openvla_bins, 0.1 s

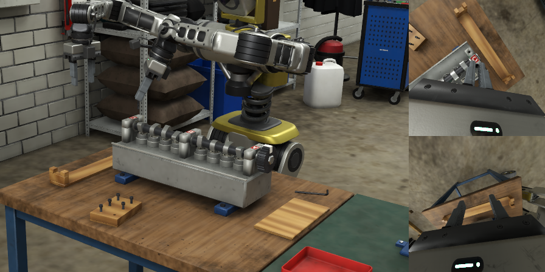R -384 -177 2118, -4 95 32, 66 -21 72, 54. L -187 -117 1939, -46 86 22, -13 -31 94, 9. Base. Camera 738, 4 -95 -31

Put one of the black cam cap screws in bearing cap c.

128 128 128 128 128 128 126 128 130 132 128 129 128 1 128 128 128
